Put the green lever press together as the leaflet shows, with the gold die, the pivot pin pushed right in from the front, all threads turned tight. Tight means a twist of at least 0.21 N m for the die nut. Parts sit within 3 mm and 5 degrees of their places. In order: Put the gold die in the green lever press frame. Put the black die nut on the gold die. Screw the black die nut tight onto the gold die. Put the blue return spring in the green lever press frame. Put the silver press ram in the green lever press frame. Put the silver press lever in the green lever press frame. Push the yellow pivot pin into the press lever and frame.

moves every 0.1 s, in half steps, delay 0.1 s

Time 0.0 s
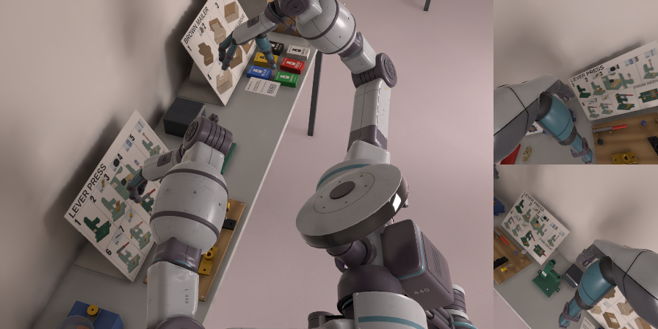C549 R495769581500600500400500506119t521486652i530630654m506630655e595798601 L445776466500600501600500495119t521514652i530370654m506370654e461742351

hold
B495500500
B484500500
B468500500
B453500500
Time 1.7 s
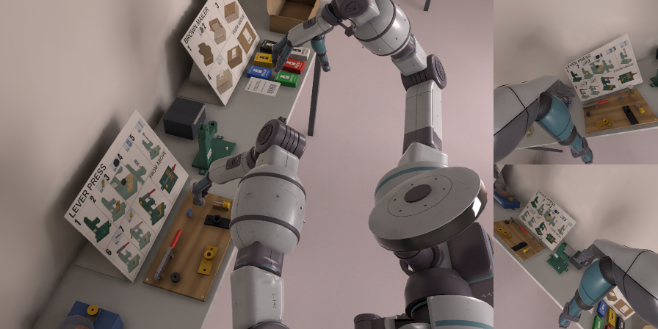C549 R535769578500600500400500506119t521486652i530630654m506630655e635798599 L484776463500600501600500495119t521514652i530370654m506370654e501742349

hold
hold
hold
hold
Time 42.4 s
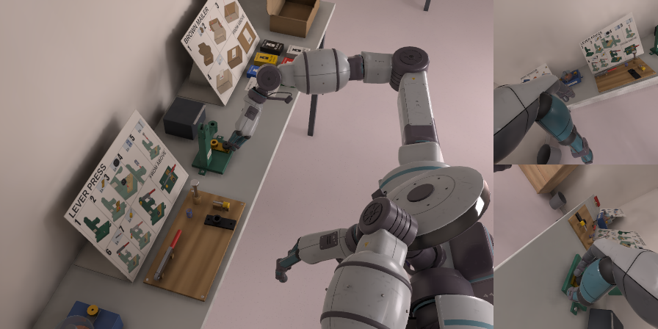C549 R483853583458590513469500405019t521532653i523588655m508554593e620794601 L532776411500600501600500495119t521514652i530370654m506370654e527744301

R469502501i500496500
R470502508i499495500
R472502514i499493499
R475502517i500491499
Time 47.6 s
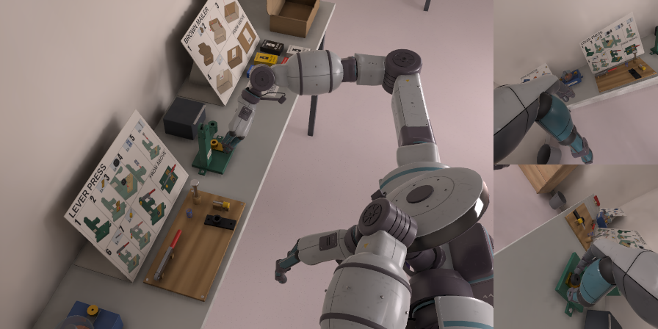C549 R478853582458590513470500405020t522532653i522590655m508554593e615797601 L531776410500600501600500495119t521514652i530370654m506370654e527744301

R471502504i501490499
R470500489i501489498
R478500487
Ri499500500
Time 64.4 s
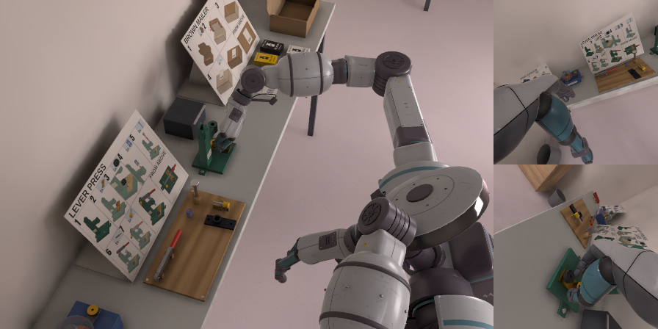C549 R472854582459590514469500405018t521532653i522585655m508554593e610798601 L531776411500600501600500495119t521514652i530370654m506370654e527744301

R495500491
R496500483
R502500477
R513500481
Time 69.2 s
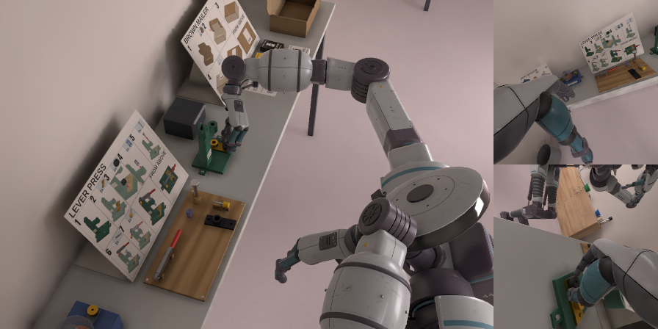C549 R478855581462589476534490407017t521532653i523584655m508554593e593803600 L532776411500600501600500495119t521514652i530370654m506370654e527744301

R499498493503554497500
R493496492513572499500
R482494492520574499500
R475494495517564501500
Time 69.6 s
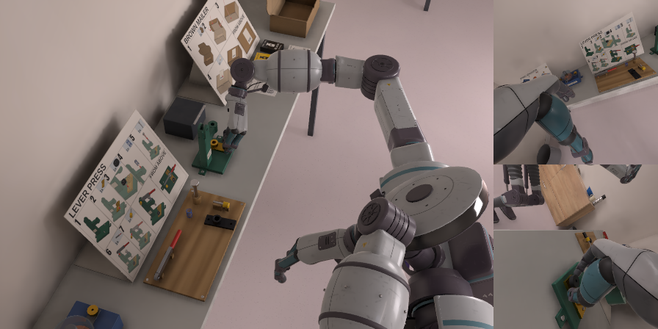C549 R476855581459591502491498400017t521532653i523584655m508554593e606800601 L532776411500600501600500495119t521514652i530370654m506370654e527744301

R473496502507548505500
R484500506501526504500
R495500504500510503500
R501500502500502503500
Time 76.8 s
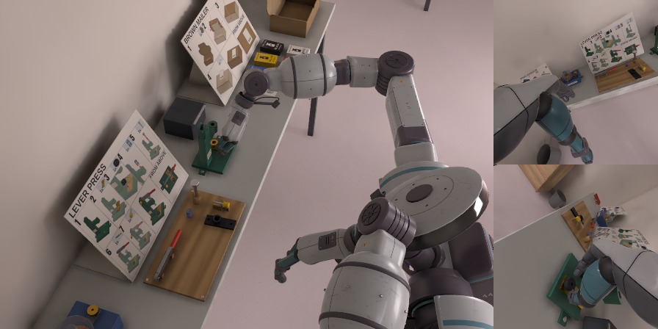C549 R476854578458590514469501405022t517527654i523584655m508554593e614797601 L531776411500600501600500495119t521514652i530370654m506370654e527744301

R526500478t506507500
R522500473t506509499
R520500477t505511498
R519498491t503511498
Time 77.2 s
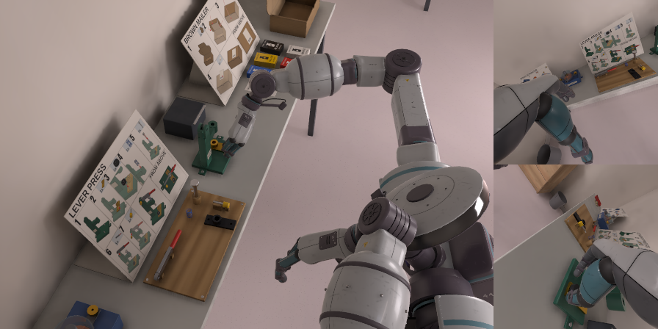C549 R481854574458590514469501405017t524531653i523584655m508554593e618795601 L531776411500600501600500495119t521514652i530370654m506370654e527744301

R522500531t501506499
R522500565t498499500e523500499
R508500562t497496501
R488500532
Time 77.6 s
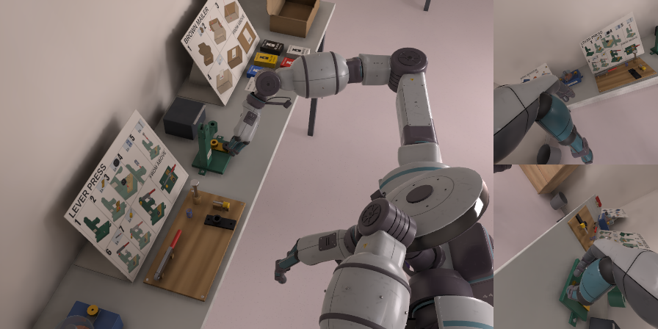C549 R485854581458590514469500405014t523535653i523584655m508554593e622795601 L531776411500600501600500495119t521514652i530370654m506370654e527744301

R477502504t499497500
R470500497
R466502501
R466504506i498500500
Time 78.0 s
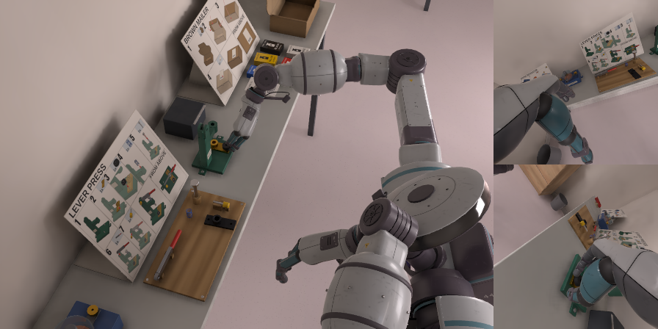C549 R482854582459590513471500404017t522532653i524584655m508554593e618796601 L532776410500600501600500495119t521514652i530370654m506370654e527744301

R465502515i497500500
R462502520i497499500
R465504515i498493499
R472502501i499492499
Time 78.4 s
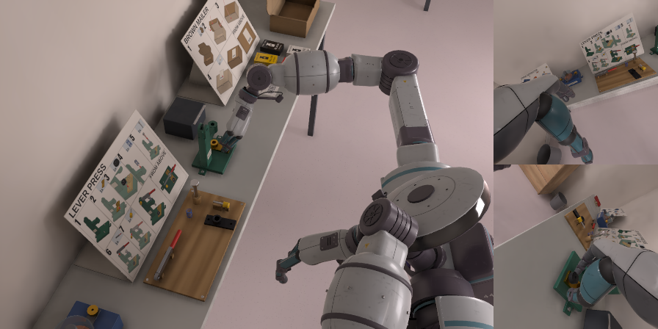C549 R476854584459590513470500404020t522532653i522589656m508554593e612798601 L531776410500600501600500495119t521514652i530370654m506370654e527744301

R479500481i499494499
R484498466i500499499
R497500466i500501500
R510500475
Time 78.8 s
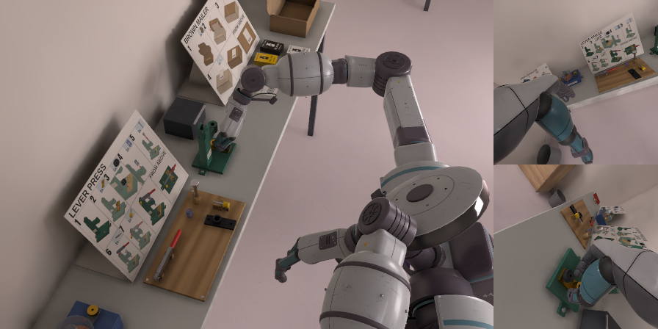C549 R472854579459590514469501405017t522531653i523583654m508554593e609799601 L531776411500600501600500495119t521514652i530370654m506370654e527744301

R524500487
R527500495
R530498492t504503500
R528498486t505505500
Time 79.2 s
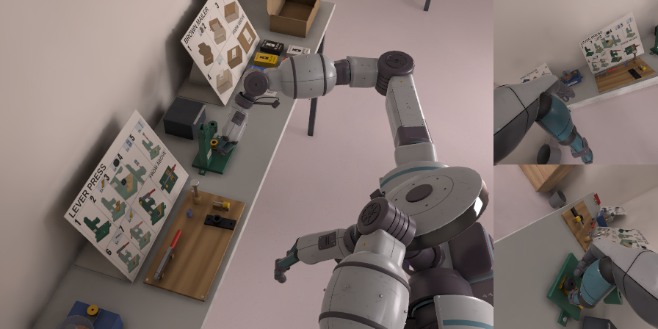C549 R475854578458590514469501405021t517527653i523584655m508554593e614797601 L531776411500600501600500495119t521514652i530370654m506370654e527744301

R526498478t506507500
R520500477t505509500
R520498499t505511499
R518498524500498500500t503511499
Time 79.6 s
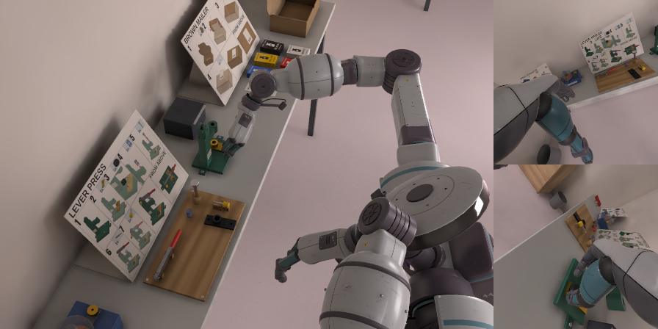C549 R480854575458590514469501405021t523528654i523584655m508554593e618796601 L531776411500600501600500495119t521514652i530370654m506370654e527744301

R504500531499484498500t501506499
R487502525497468497500t498499500
R473504518487448498500t497496500
R473504518480434501500
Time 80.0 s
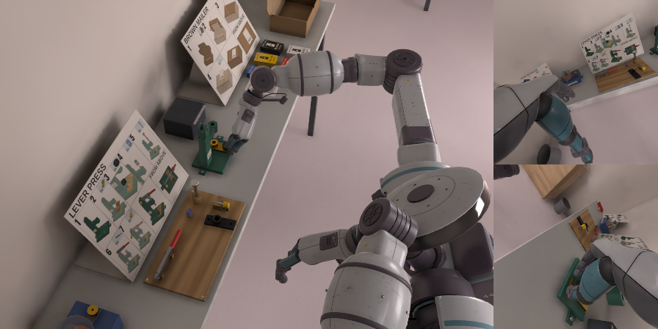C549 R480854580457590507484500401014t523535653i523584655m508554593e611798601 L532776411500600501600500495119t521514652i530370654m506370654e527744301

R481502514483426502500
R489502509492430499500
R494500502499454498500t500499500e425512493
hold
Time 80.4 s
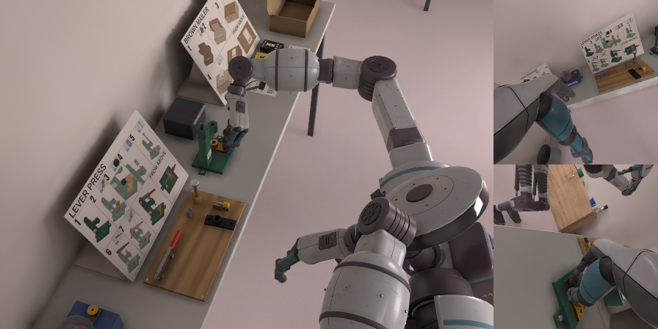C549 R477855581461589476533489406017t522532653i523584655m508554593e593803600 L531776411500600501600500495119t521514652i530370654m506370654e527744301

hold
hold
hold
Rt500504500i500496500
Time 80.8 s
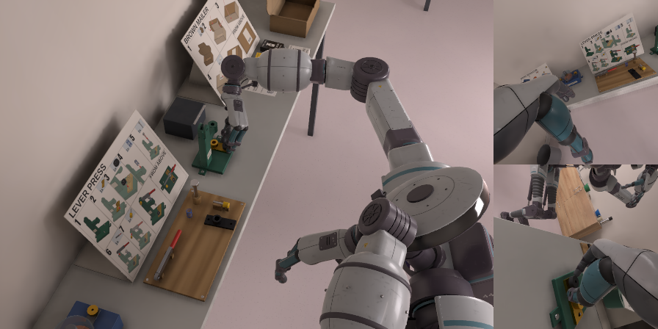C549 R477854581462589477534490407017t522532653i523584655m508554593e592803600 L532776411500600501600500495119t521514652i530370654m506370654e527744301

Rt500505500i501494500
Rt500505500i500497500
Rt500504500i500500499
Rt500506499i501491498m500500499
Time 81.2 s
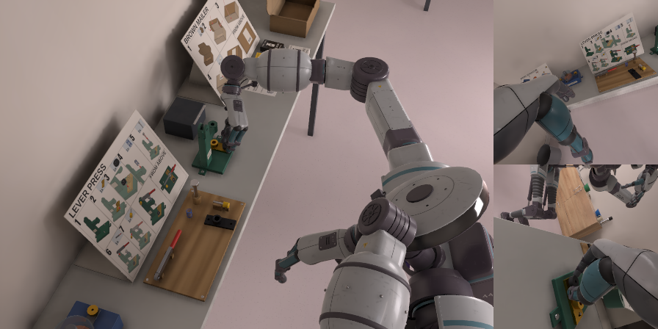C549 R477854581462590477534490406012t522536654i523582655m508554593e592803600 L531776411500600501600500495119t521514652i530370654m506370654e527744301

Rt501518494i503478493m500500496
Rt503530489i506467488
Rt503533487i506465486m500500496
R502502499499506498500i505465486m500500496
R503504497500520500500t503532488m500500496
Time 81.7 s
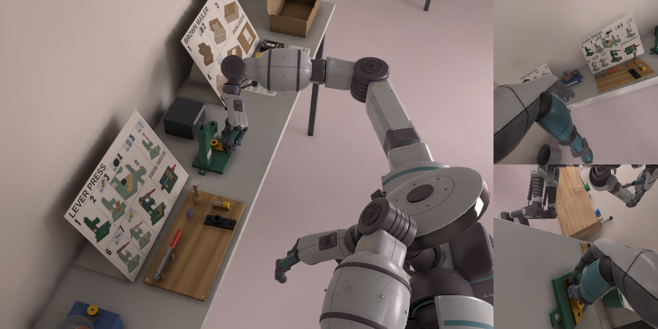C549 R477854581462590477532490406008t521538653i529579655m508554587e593803600 L531776411500600501600500495119t521514652i530370654m506370654e527744301

R502504496500532500500t505532488m500500496
R500502494500536500500t507533487m500500496
R499502496500536500500
R497502497500538503500t510534487i503469487m500500496
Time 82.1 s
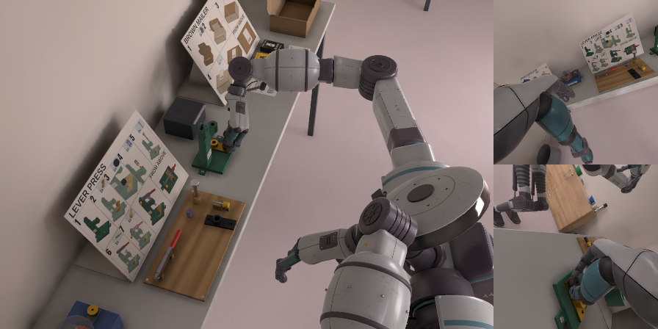C549 R478855580459590485513490401009t517537653i526577654m508554583e602801601 L532776411500600501600500495119t521514652i530370654m506370654e527744301

R497500497500538503500
R499502496500538503500t512535487m500501497
R499502496501538502500
R500502497501538502500t514535487
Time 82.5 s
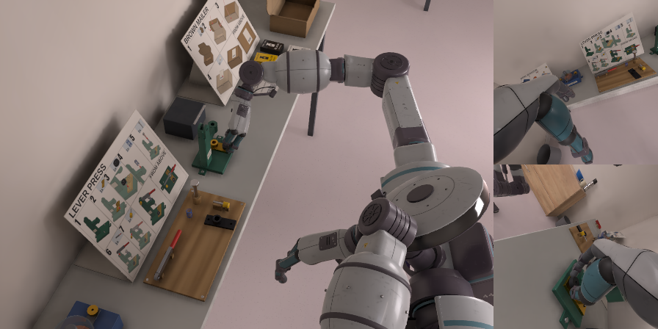C549 R478854580456590496488490401008t516537653i531575654m508555579e611798601 L531776411500600501600500495119t521514652i530370654m506370654e527744301

R500502497501538502500
R500502497501538502500t517535486
R500502497501538502500
R500502497501540502500t519536486
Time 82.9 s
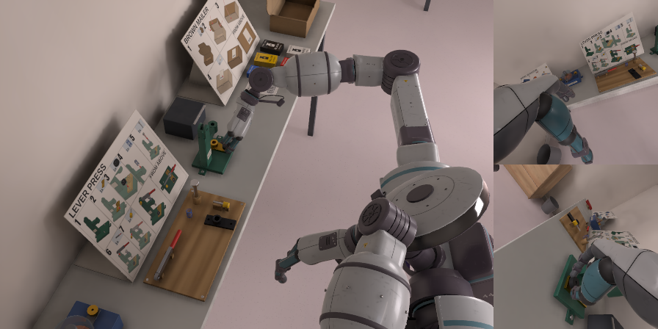C549 R477854580457590507463490408008t515536653i531574654m508555578e618796601 L531776411500600501600500495119t521514652i530370654m506370654e527744301

R499502498501532502500
R500502500t521536486
Rt517537485i498472488
hold
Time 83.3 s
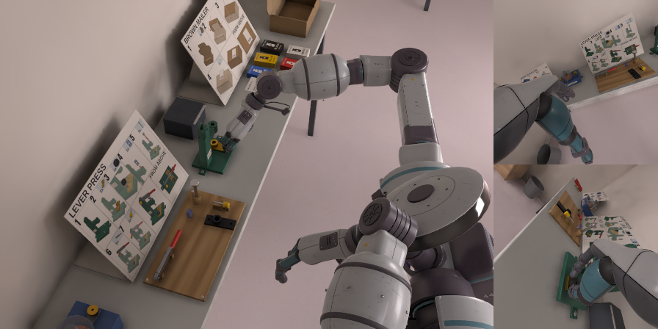C549 R478854579458590515448490415008t523537653i529575654m508555578e622794601 L532776411500600501600500495119t521514652i530370654m506370654e527744301

R495504504501502502500t502533487
R489502509
hold
Rt499523492i504478492
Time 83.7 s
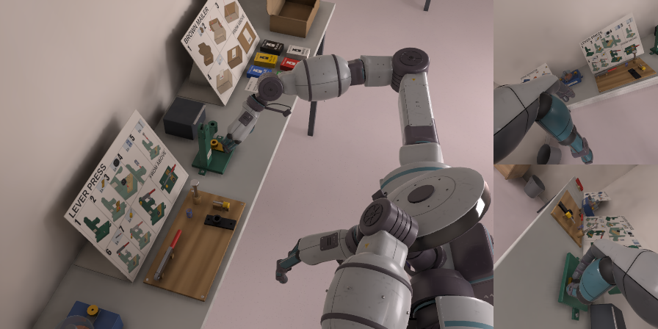C549 R479855578459590515448491415004t526540652i524574653m508555578e622794601 L532776410500600501600500495119t521514652i530370654m506370654e527744301

R488500511t500508498i501492498
Rt500499500i499500500
Ri499500500
Rt499499500i499500500
Ri500500499
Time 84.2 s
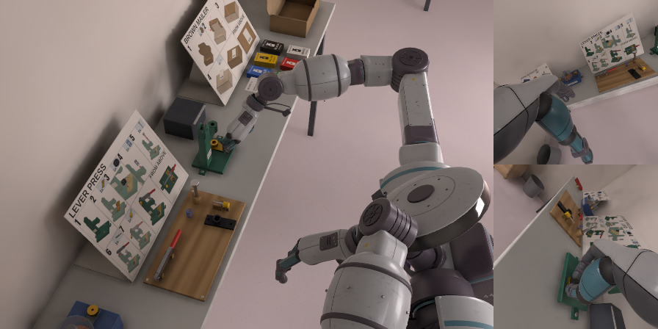C549 R479854579459590515448490415008t528538652i524577654m508555578e622794601 L532776410500600501600500495119t521514652i530370654m506370654e527744301

Rt498497500i499502499
Rt496492500i499506499m500499503
Rt493491501i498508501m500500507
Rt491491501i498508501m500500507
R498502501500494500500t495498501i499504501m500499505
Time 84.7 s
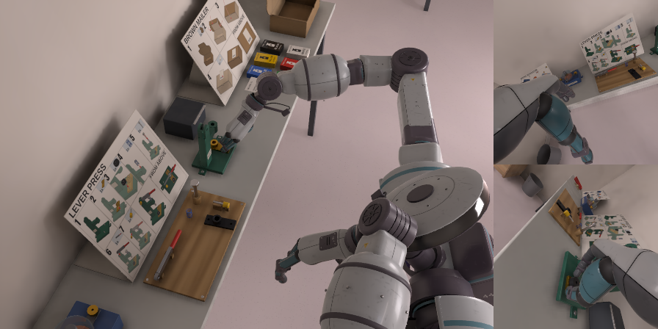C549 R477855580458590515448490415020t522530653i522586655m508555585e621794601 L531776411500600501600500495119t521514652i530370654m506370654e527744301

R503500503502470499500t499501500i500499500m500500503
R502498506500444500500m500500503
R499498508500426500500m500500503
R497500508499422498500m500500503
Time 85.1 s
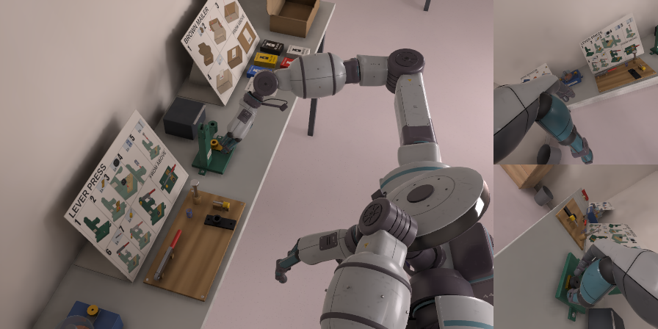C549 R478854580455589505471491405019t521530653i522586655m509554588e614797601 L532776411500600501600500495119t521514652i530370654m506370654e527744301

R497502508499420498500m500500503
R495502507499424498500m500500503
R495500504500448497500t500501500m500500503
hold
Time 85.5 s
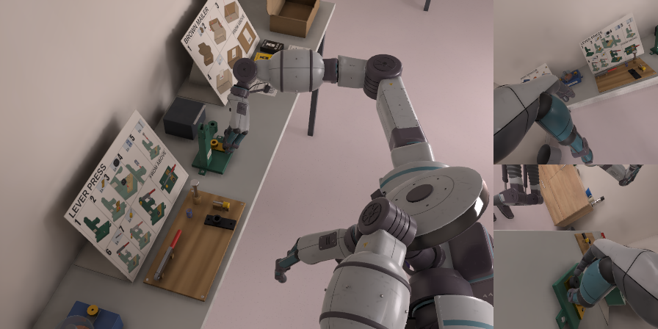C549 R477855581458589481523490403019t521531653i522585655m509554592e597803601 L531776411500600501600500495119t521514652i530370654m506370654e527744301

hold
R503498500502498499500
hold
hold
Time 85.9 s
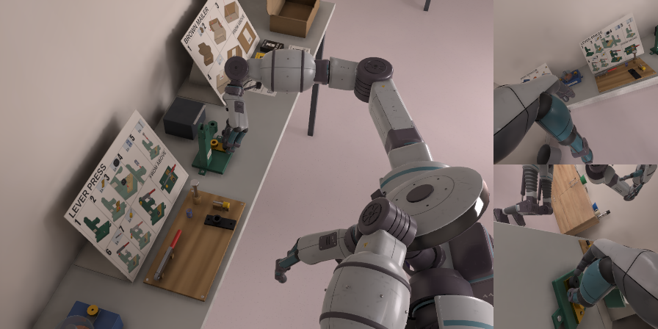C549 R478854581461590479528490404018t521531653i522585655m509554593e595803601 L532776411500600501600500495119t521514652i530370654m506370654e527744301

Rt500502500i500498500
Rt500504500i500496500
Rt500504500
Rt500504500i500496500
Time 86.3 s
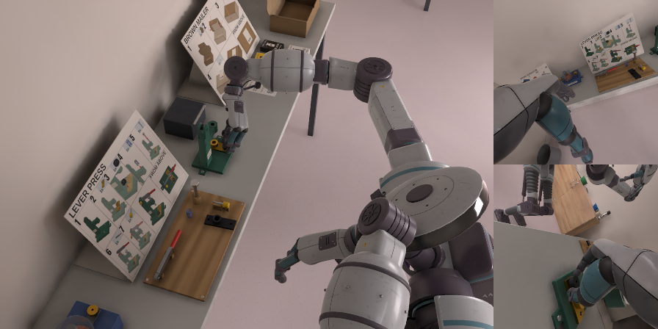C549 R477855581461590480528490404014t521534653i523582655m509554593e595803601 L531776411500600501600500495119t521514652i530370654m506370654e527744301

Rt500499500i500496500
Rt501500500i500499500
Rt501512497i502489497m500500498
Rt502523493i503479493m500499496
R500502500500508500500t501518495i502484495
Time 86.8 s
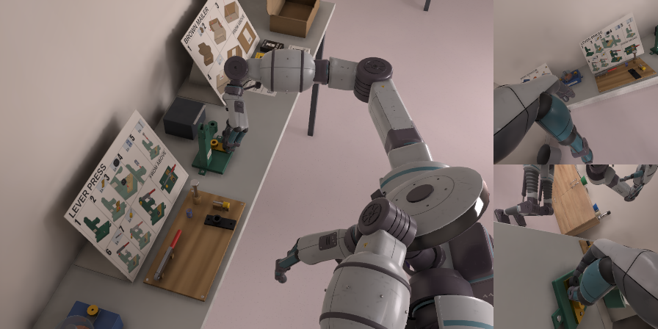C549 R477855581461590480527490404010t521536653i523580654m509553590e595803601 L531776411500600501600500495119t521514652i530370654m506370654e527744301

R500500497500520500500t501514496i502487496m500500496
R502500496500532500500t502516496i502485496m500500496
R502500496498536501500m500500496
R502500496498538501500t504520494i503482494m500500496
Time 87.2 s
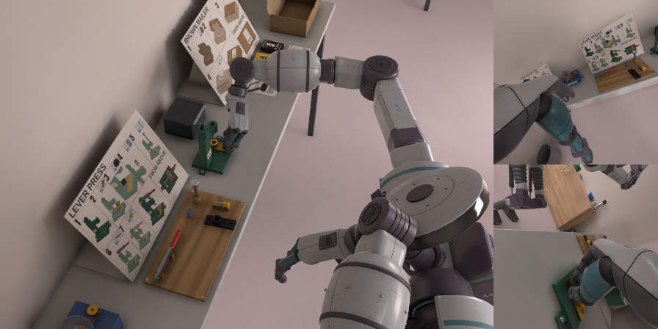C549 R478855580458590489506490401010t519536653i523579654m509553585e602801601 L532776411500600501600500495119t521514652i530370654m506370654e527744301

R500500497498538501500t505524493i503479493m500500496
R500500497500536500500t507527491i504476492m500500496
R500500497501536502500t507531489i504474490m500500497
R500498497500538503500t509534488i505472489m500501497
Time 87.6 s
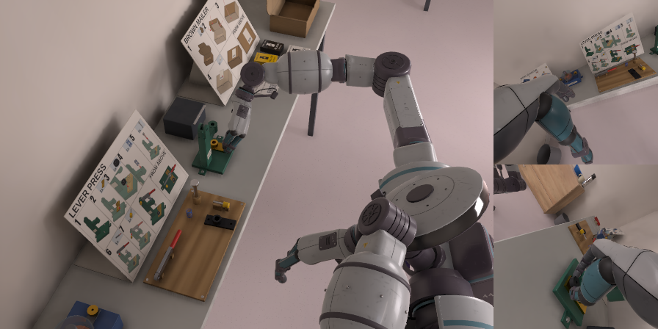C549 R478855580456590498484491402009t517536653i524577654m509554581e611798601 L531776411500600501600500495119t521514652i530370654m506370654e527744301

R500498497500538503500
R500500500501538502500t512534487m500502499e538492498
R500500497501538502500t513534487 Le504496499
R500500497501538502500
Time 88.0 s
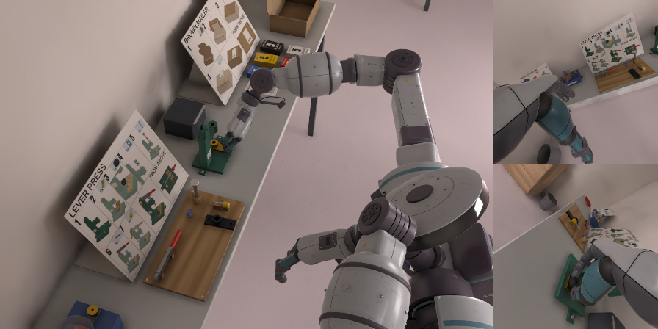C549 R477855579457590511457490410009t514536653i527575653m509556579e618796601 L531776411500600501600500495119t521514652i530370654m506370654e527744301

R500500500500538500500e527488498
R500500500501532502500t517534487i501475490m500500499
R500500500501520502500
hold
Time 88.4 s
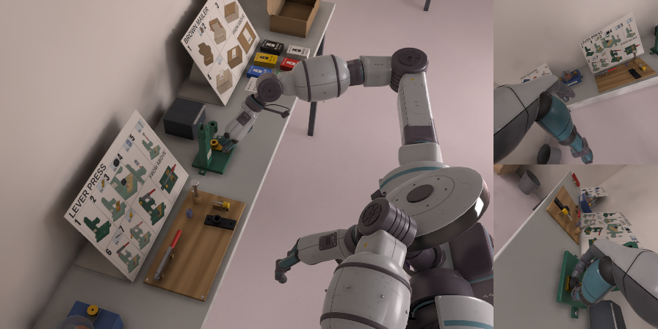C549 R477855579459590518442490419010t513536652i526575653m509556578e622794601 L531776411500600501600500495119t521514652i530370654m506370654e528744301

R501498504t519535487i502476491
hold
Rt516528491i502480493
Rt507511498i502492498
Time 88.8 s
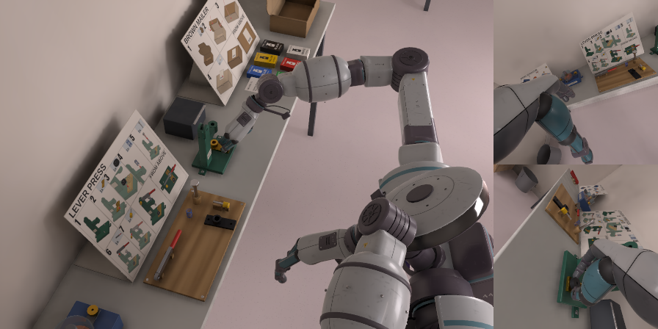C549 R477855579459590518443490419010t513536653i524576653m509556578e622794601 L531776411500600501600500495119t521514652i530370654m506370654e528744301

Rt499500500i501500500
Rt499500500
Rt500499500i500500499
hold
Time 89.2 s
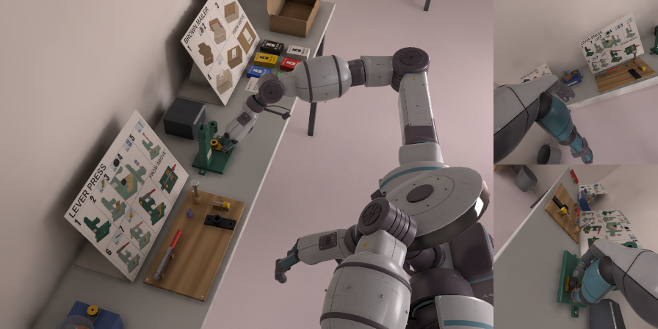C549 R478854579459589518442490419013t512534653i525578653m509556578e623794601 L531776411500600501600500495119t521514652i530370654m506370654e528744301

Rt501497500i500501500
Rt500496499i499502500
Ri499502500
Rt500499500
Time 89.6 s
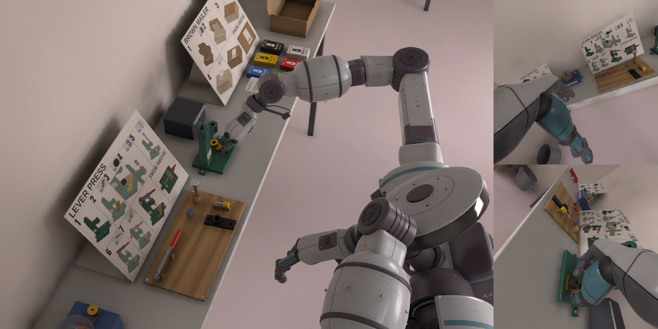C549 R478854580459589519441490420018t513530652i524581653m509556578e623794601 L531776411500600501600500495119t521514652i530370654m506370654e528744301

R500502500500498500500
R500502503502476499500
R501502507502452499500
R499500508499434498500
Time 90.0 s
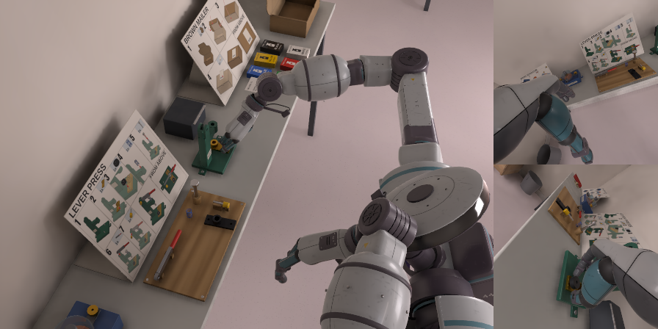C549 R478855580457589513455491411018t513530653i524582653m509556578e620795601 L532776411500600501600500495119t521514652i530370654m506370654e528744301

R498500507497426500500i501499500
R497500508499420498500
R497500508499420498500
R497500505499436498500
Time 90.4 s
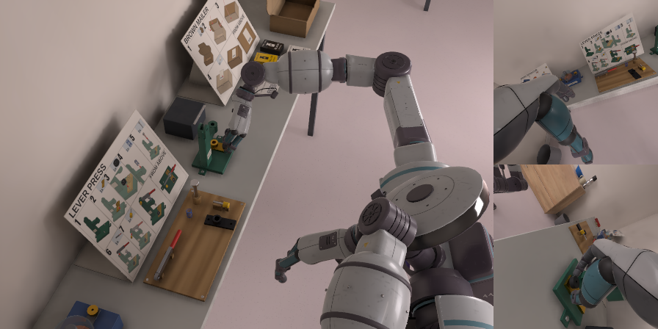C549 R478855581456589489506490401018t513530653i525582654m509556578e604800601 L531776411500600501600500495119t521514652i530370654m506370654e528744301

R497500503500466497500
Ri500498500
R502498499502498499500i500498499
hold
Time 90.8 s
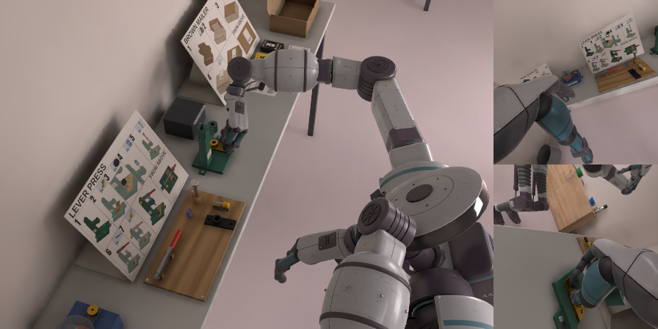C549 R477854580459590482521490403018t513530653i525581653m509556578e598802601 L531776411500600501600500495119t521514652i530370654m506370654e528744301

hold
R498502501
hold
Rt508505501i497507502m500499515
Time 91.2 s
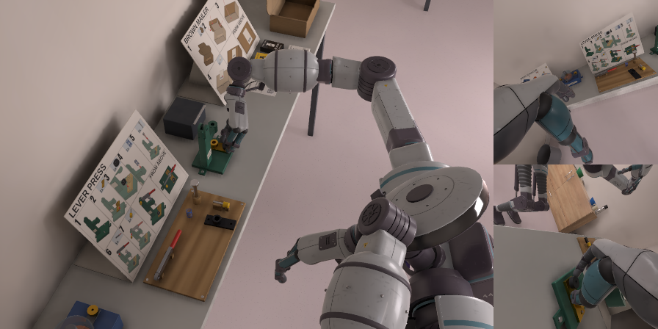C549 R477855580459590482521490403018t513530653i525581653m509556578e598802601 L531776411500600501600500495119t521514652i530370654m506370654e528744301

Rt508507501
Rt507506500
Rt503506500
Rt502508498i501492499m500500499
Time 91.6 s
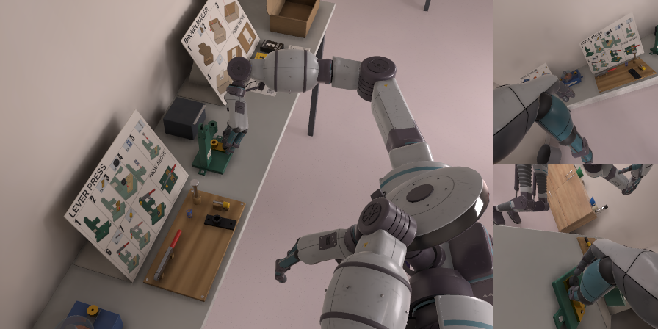C549 R477855581459590482521490403015t520536653i522587655m509555593e598802601 L531776411500600501600500495119t521514652i530370654m506370654e528744301

Rt503519494i503480495m500500496
Rt504530489i505471491
Rt505533487i505472489m500500496
R502500496500506500500t505534487i505471489m500500496
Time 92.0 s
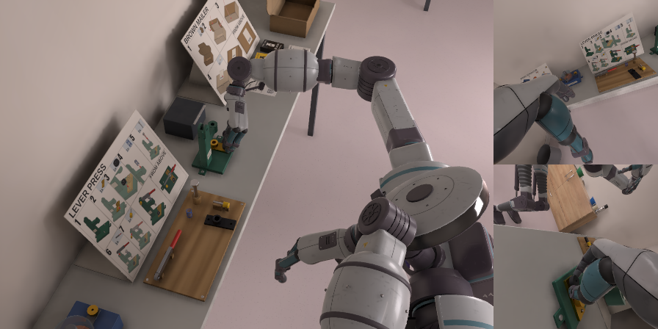C549 R477855581459590483521490403009t520539653i524581654m509555589e598802601 L531776411500600501600500495119t521514652i530370654m506370654e528744301

R502500496500518500500m500500496
R503500495500528500500m500500496
R503500495498532501500m500500496
R502500496498532501500
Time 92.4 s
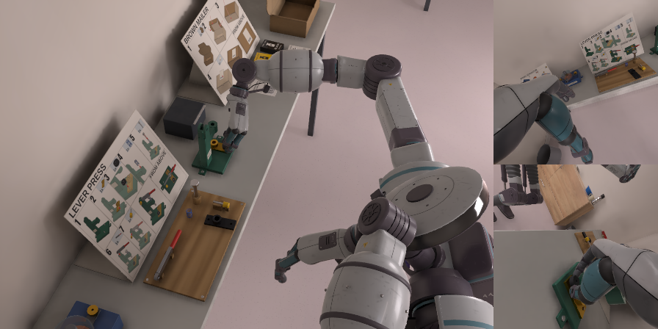C549 R477855581457590491502491400008t517539653i524580653m509555582e604800601 L531776411500600501600500495119t521514652i530370654m506370654e528744301

R500498494498532501500t509534487m500500496
R500498494500532500500
R499498496500534500500
R499498496500534503500t513535487i503474491m500501499
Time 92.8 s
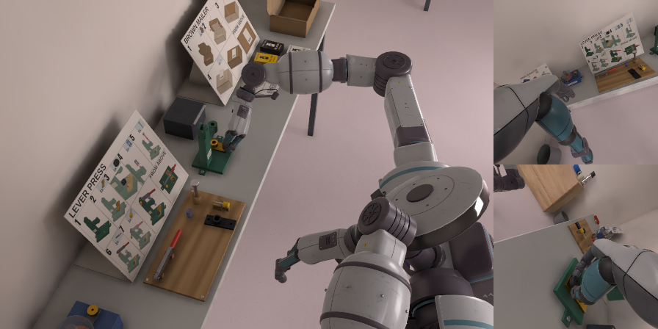C549 R477855580456590499483490402008t514538653i525579653m509555579e611798601 L531776411500600501600500495119t521514652i530370654m506370654e528744301

R500498497500534503500
R503498495501532502500t514535486e537492500
R503498495500532500500
R502498496500534500500t516535487
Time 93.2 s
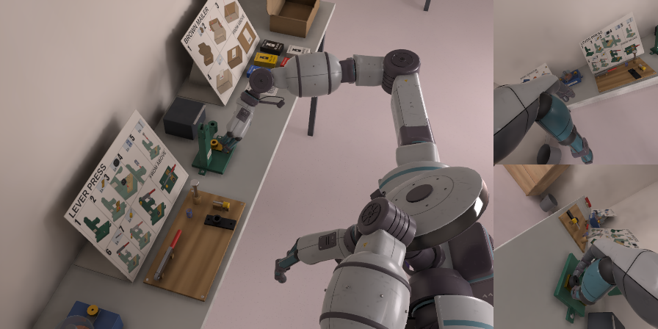C549 R477855580457590509462490408009t514538652i524578653m509556579e618796601 L531776411500600501600500495119t521514652i530370654m506370654e528744301

R502498496501534502500
R502498496501526502500t517536486i503475491
R502498499501514502500
hold
